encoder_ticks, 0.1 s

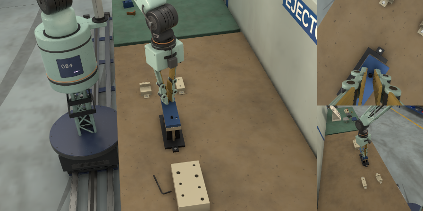R joints -26 42 91 0 47 8, 789 374 997, 0 0 -100, -31 95 0, 15. Torso joints 145. Base. Camera 1993 101 1944, -77 15 -62, 25 97 -7
1750,2529,3080,2049,2582,2139,15,145,0,0,2048

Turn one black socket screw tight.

1750,2530,3079,2050,2583,1905,15,145,0,0,2048
